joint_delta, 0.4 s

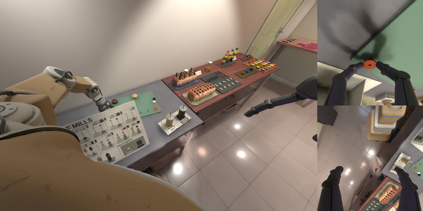R joints 135 15 -108 92 -84 43 72, 375 -165 438, 0 0 -100, 0 100 0, 126, tips 0 -74 146, 0 74 147. L joints 68 60 -126 45 -33 47 -78, 316 553 33, 4 -37 -93, 99 12 0, 27, tips 0 22 145, 0 -22 146. Torso joints 671. Base. Head 30 48. Camera 84 42 679, 58 33 -75, 50 -87 0

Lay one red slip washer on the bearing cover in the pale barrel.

R501501500500499501499500 L688590486650333424445485t500497499i500504499 B500500500
